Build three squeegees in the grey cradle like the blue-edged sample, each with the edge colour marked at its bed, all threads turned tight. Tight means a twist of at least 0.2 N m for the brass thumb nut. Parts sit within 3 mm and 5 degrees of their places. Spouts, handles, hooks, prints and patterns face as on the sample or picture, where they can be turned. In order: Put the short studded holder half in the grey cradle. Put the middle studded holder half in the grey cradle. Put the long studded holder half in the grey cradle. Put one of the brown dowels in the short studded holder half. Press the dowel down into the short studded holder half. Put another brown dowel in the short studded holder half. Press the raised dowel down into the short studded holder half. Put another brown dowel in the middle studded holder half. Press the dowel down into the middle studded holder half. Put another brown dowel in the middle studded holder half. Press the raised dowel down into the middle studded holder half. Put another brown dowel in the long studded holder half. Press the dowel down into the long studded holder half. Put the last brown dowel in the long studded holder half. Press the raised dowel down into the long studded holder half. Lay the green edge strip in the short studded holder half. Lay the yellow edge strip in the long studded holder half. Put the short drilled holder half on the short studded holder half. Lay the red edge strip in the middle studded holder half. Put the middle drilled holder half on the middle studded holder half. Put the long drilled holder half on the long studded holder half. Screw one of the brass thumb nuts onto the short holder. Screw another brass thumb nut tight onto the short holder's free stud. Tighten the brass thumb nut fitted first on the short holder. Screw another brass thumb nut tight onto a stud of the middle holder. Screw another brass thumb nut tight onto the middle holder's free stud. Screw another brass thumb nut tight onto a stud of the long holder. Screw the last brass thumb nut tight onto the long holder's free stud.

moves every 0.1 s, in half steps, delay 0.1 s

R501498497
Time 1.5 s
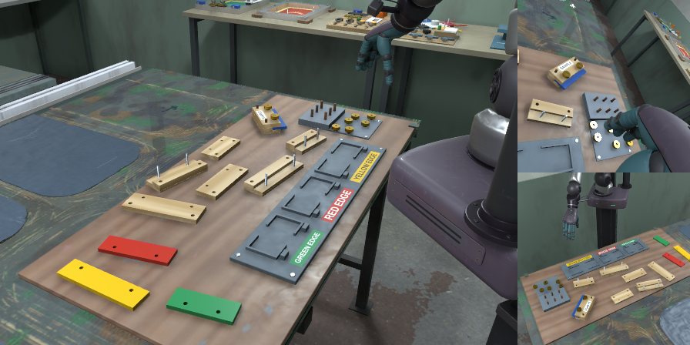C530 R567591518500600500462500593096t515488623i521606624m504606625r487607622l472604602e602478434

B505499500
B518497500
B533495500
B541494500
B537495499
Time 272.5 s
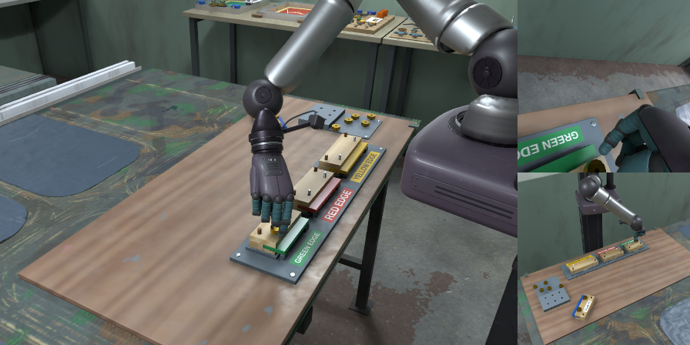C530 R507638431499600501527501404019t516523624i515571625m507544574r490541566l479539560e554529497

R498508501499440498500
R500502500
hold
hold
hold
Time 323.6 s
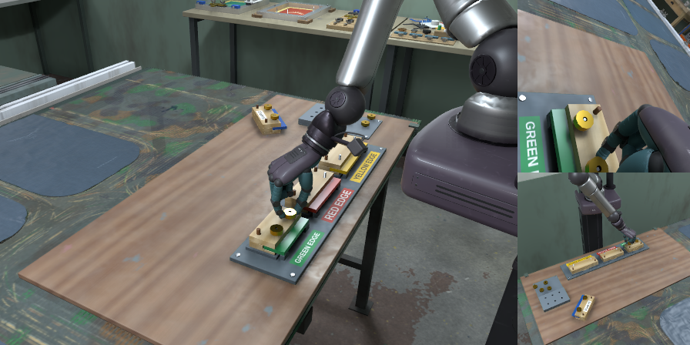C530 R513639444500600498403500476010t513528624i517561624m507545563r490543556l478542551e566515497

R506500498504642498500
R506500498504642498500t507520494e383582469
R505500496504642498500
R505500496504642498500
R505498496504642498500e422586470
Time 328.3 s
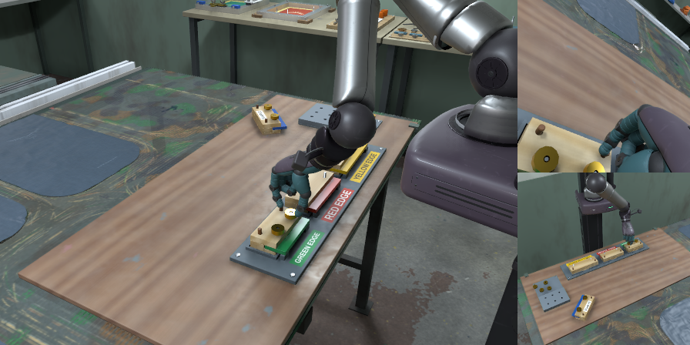C530 R513636444500600500421500561018t515523624i515570625m506543574r490541566l478539560e548522490

R506498500500346500500
R507498501500346500500
R509498505500346500500
R509500507500346500500
R506500510500348500500e536556544
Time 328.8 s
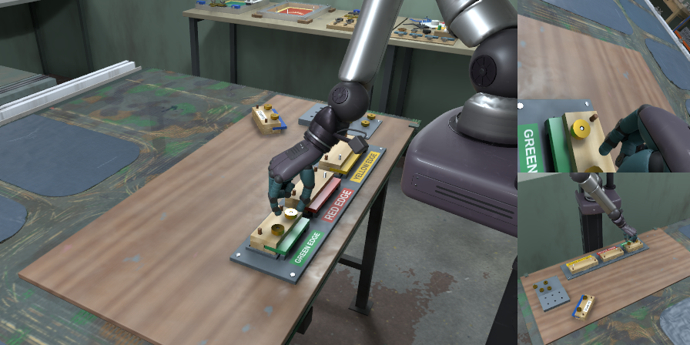C530 R513636442500600500408500460018t515523624i515570625m506543574r490541566l478539560e569512496

R505500511502348499500e498566538
R501498508500348500500e463568524
R500498504499348498500
R499502503499348498500
R498506501499348498500
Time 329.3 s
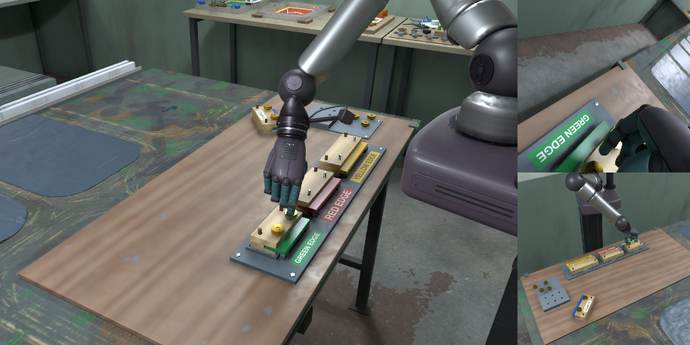C530 R515636444499600501491501400018t515523624i515570625m506543574r490541566l478539560e569523502

R496514502499348498500
R496518502501356497500
R496514500501396497500
R497508499501440497500
hold
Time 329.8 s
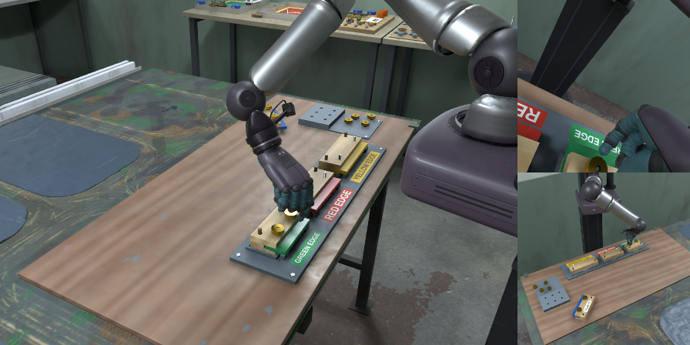C530 R514639444499600500579501438018t515523624i515570625m506543574r490541566l478539560e548532496

hold
hold
hold
Rt500505500i500496500
hold
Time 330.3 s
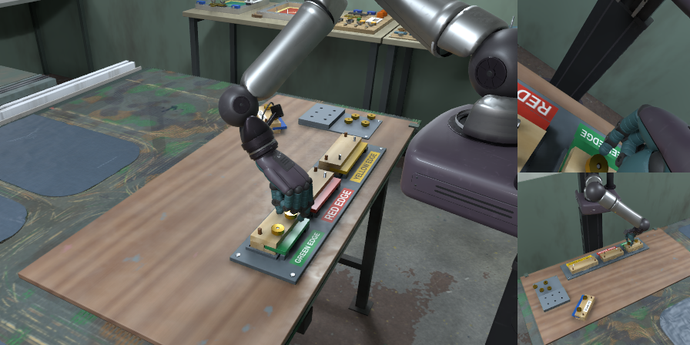C530 R514640444500600500585500447018t515523624i515570625m506543574r490541566l478539560e545533494

Ri500496500
Rt500504500i500496500
Rt500499500i500496500
Ri500496500
Rt500505499i500496499
Rt500511497i501491497m500500497r500500497l501501498
Rt500509498i501493498
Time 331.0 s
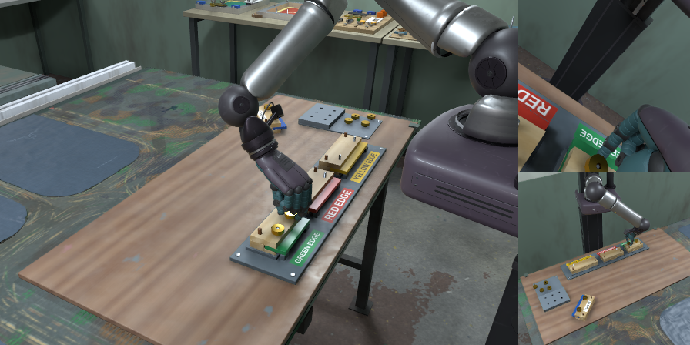C530 R514640444500600500585500447012t515527624i515565626m506543574r490541566l478539560e545533494

Rt501509498i501492498m500500497r500500497l501501497
R502498499500524500500m500500497r500500497
R502498499500568500500i501491498m500500497l500500498
R503498501500610500500t501509498m500500497r500500497l500500498
R503498501499634503500t501510498m500500497l500500498
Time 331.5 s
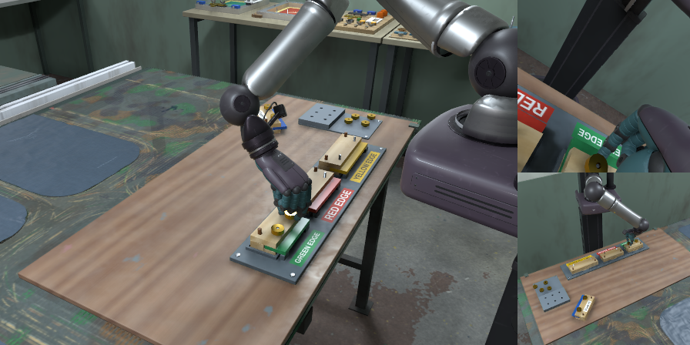C530 R514640444500600501578500437010t515529624i515564625m506544570r490541561l479540556e547533495

R503498501499644503500t501511497i501491497m500500497r500500497l500501498
R503500501498646501500t503514496i502489496m500500497l500501498
R502500499498648501500t503516496i502488496m500500497r500501497l500501498
R502498499498648501500t504518495i502487496l500501498
R502498499498648501500t504520494i502485495m500501498
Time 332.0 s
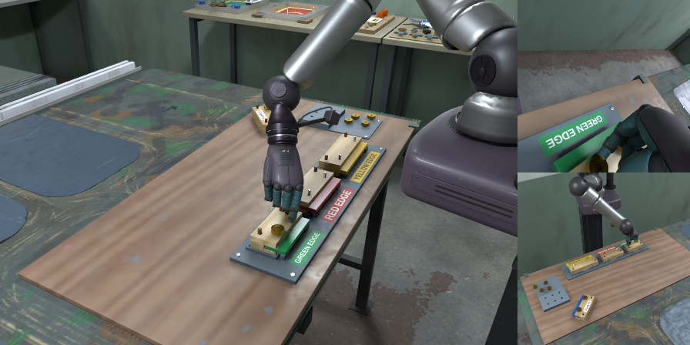C530 R514640444500600501493501400010t513529624i516563625m506544565r490541558l478541553e567527503

R502498499498648501500t505519494r499501499
R502498499499648503500m500501499
R502498499501648502500t506519494r499501499e451470466
R502498499501648502500
R504500500502646499500i502488496
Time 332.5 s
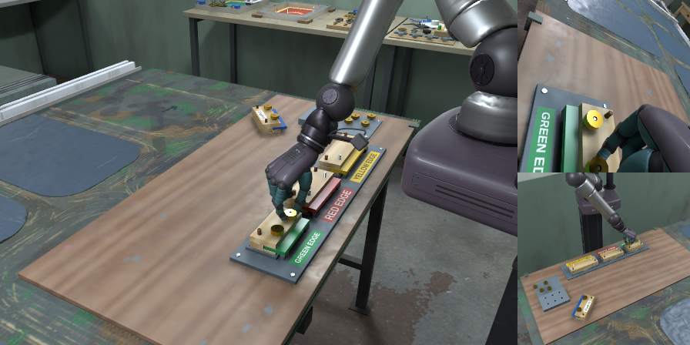C530 R513640444500600499411499454010t513528624i516561624m506545563r490542556l478542551e570517499

R504500500502646499500e390552477
R504500498504646498500
R506500498504646498500e379586470
R505500496504646498500t508521494r500501500
R505500496504646498500e404594467
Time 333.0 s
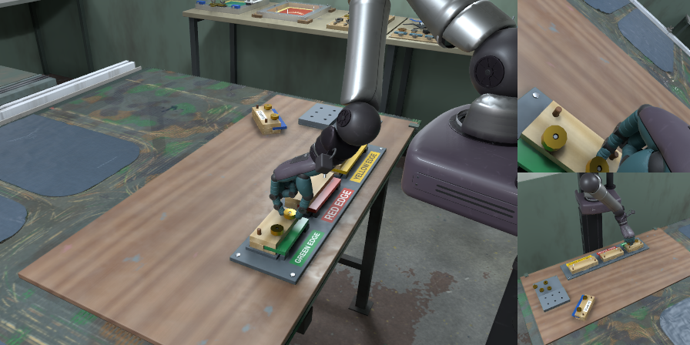C530 R513640445500600499414500551010t512528624i516561625m506545563r489542556l478542551e551525494

R504500494502648499500
R502500495502648499500
R502498495502648499500
R500498496501648497500e465542480
R500498496499648498500
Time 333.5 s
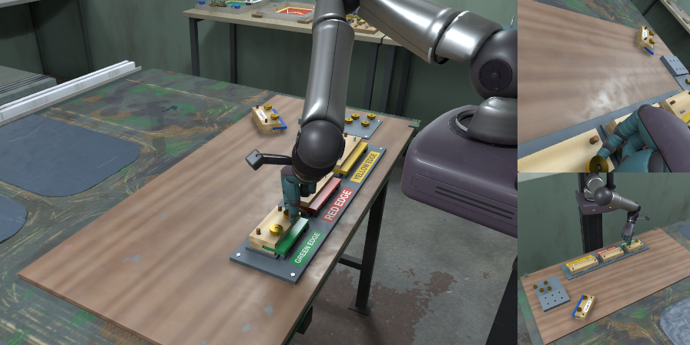C530 R514640445499600500498500600010t514529624i516562625m506545563r490543556l478542551e536542489

R498498496500648500500
R499500498500648500500
R499500498500648500500e536544539
R500500500500648500500
R500498500498624501500
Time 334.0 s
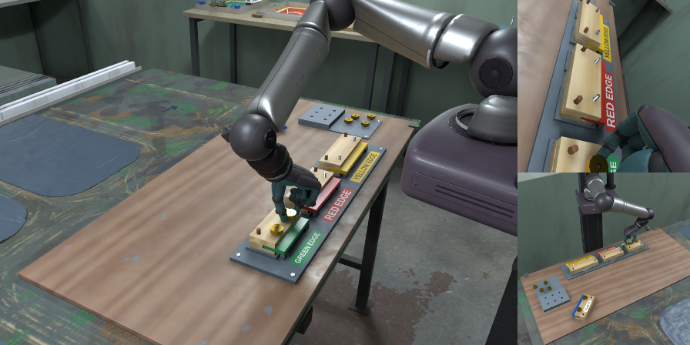C530 R514640444500600501584500554009t515529624i516563625m506545563r490543556l478542551e536548490

R498498501498582501500
hold
hold
hold
hold
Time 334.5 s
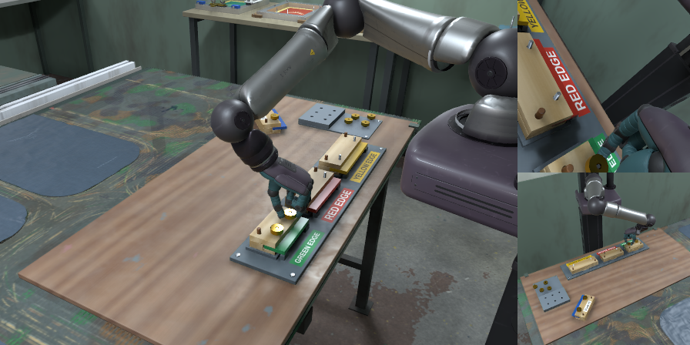C530 R514640444500600500600500502009t515530624i516563625m506545563r490543556l478542551e543552496

R502500499500498500500t504514496i501488497
R502500499500496500500t501505499i500496499
R503498501500490500500t500499500i500501500
R503496501500482500500t500497500i500503500
R503488501501456502500t501496500i501504500
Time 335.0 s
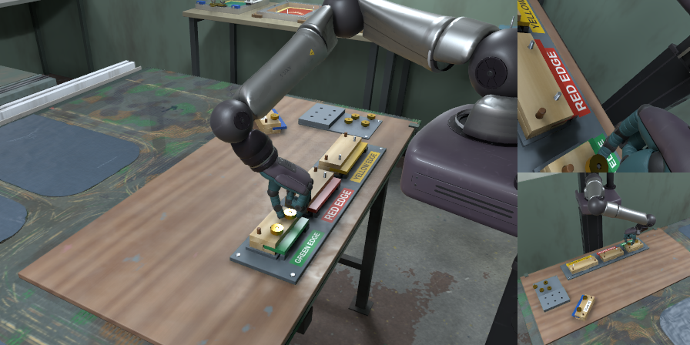C530 R514640444500600500600500504012t515528624i515565625m506545563r490543556l478542551e542552496

R502482499501428502500e473480477
R502484499500406500500t500497500i500502500m500500501r500499501l500500501
R502492499500396500500i500502500m500499505r500498503l501498503e461458460
R502506499500392500500i499501500m500500506r500499503l500499503e462444455
R504514498500396500500m500500506r500499506l501498505
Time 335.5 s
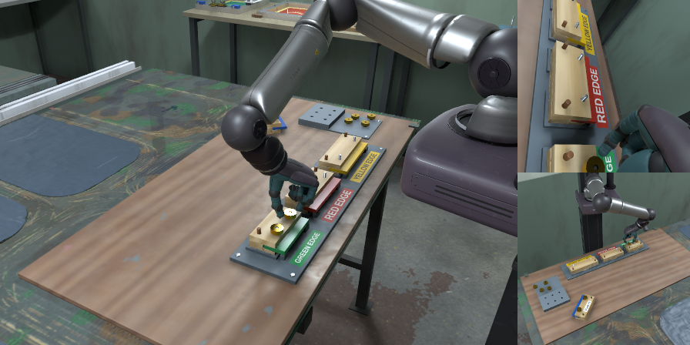C530 R514638444500600500584500555018t515524624i516569625m506544566r490542558l478540553e537548491

R504514498500424500500i500501500m500500506
Ri500501500m500500502r500500503l500500503
Rm500500502r500500502l500500502
Rm500500502r500500502
Rr500500502
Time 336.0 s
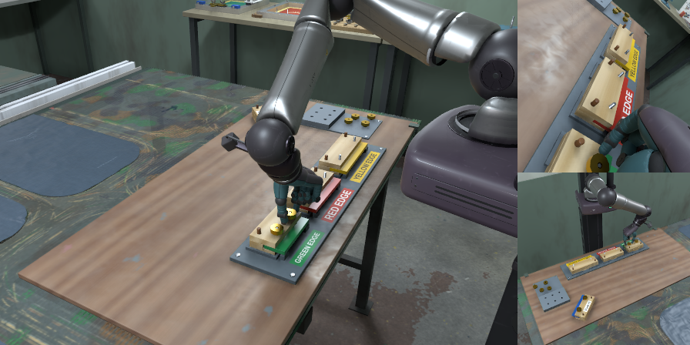C530 R514640444500600500555500583019t515524624i515571625m506544572r490541564l478539558e533542486

Rl501500501
R503498501500500500500t500505500i500496500m500500501r500499502
Rr500499501
Rt500505500i500495500
Rt500504500i500495500
Rt500501500i500495500
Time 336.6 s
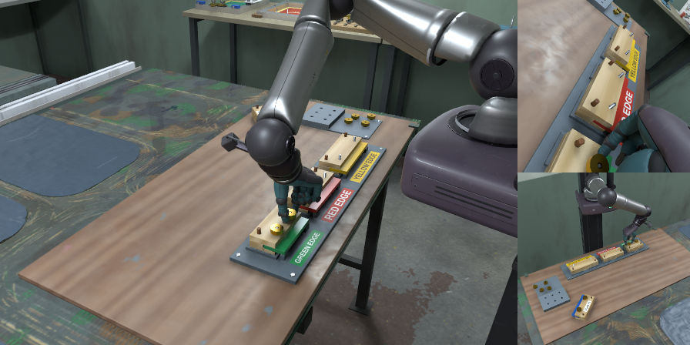C530 R514640444500600500555500583012t515528625i515566626m507544574r490540566l479539559e533541486

Rt500503499i500496499
Rt500511497i501490497m500500498r500500498l500500498
Rt501518494i502484494m500500497r500500497
R502500499500512500500t502518494i503483494m500500497r500500497l501500497
R502500499500534500500t502519494i503483494m500500497r500500497
R502498499500552500500m500500497r500500497l501501498
R503498501500558500500t501518495m500500497r500500497l500500498
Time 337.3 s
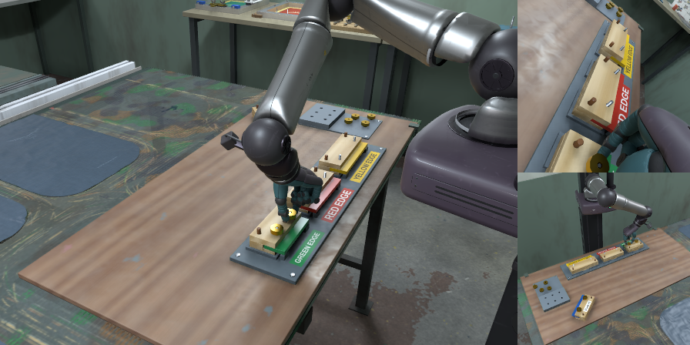C530 R514640444500600500563500578009t515530624i515564625m507544570r490540562l479539556e533542486

R503498501500546500500m500500497r500500497l500500498
R503498501500528500500t504512497i501488497m500500497l500500498
R503498501500514500500t505507498i500493498m500500497r500501497l500501498
Rt506508498m500500497l500501498
Rt505510498i501491498
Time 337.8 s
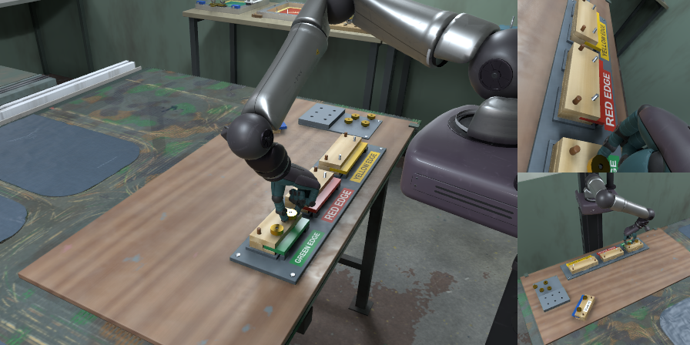C530 R514640444500600500580500560010t513530624i515564625m507544565r490540558l478540553e534544488

Rt505512497i502489497m500501498r500501499l500501499
Rt503510498i501491498
R504498498500498500500t501503499i500497499m500500501
R504498498500496500500t500499500i500501500r500499500l500499501
R504498498500490500500t500497500i500503500e501502502
R504498498500486500500t500496500i500504500
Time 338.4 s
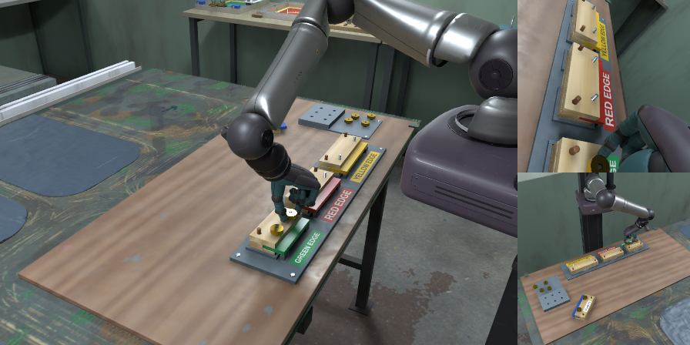C530 R514640444500600500580500560012t514528624i515566625m507544564r490541557l478541552e534544488

R504498500500482500500
R503498501501480502500t501497500m500499503r500500502l501500502
R503498501501480502500t501498500i500501500m500499506r500501505
R502498499500480500500i500501500m500500506r500500505l501499505
R502498499500480500500t501499500m499500506
